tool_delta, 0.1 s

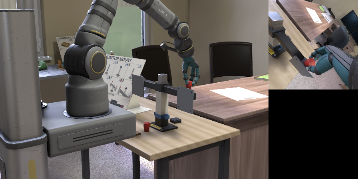R 207 286 1402, -15 98 -12, 77 19 61, 19, tips 7 25 104, 22 55 105, 5 57 105. Base. Camera 514, 0 22 98, 100 2 0

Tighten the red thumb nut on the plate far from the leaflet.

R500500500501502509485t515530486i496486495m500484493
